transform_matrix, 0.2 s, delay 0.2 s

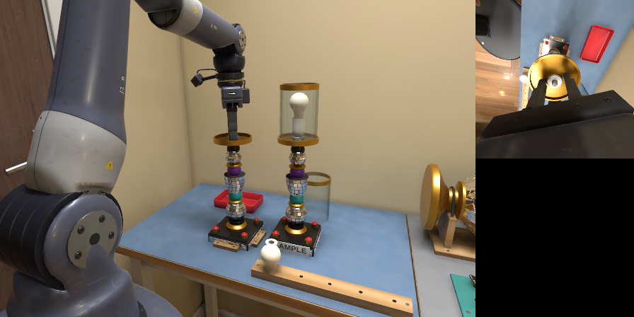R 530 14 296, 1 0 -100, 85 53 1, 37. Base. Camera -122 -348 458, 84 45 -29, 46 -89 -4
matrix: -0.530 0.848 0.011 0.530 0.848 0.530 -0.003 0.014 -0.008 0.007 -1.000 0.296; gripper: 0.037
base: 0.000 0.000 0.000

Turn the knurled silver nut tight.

matrix: -0.996 0.086 0.010 0.530 0.086 0.996 -0.004 0.014 -0.011 -0.003 -1.000 0.297
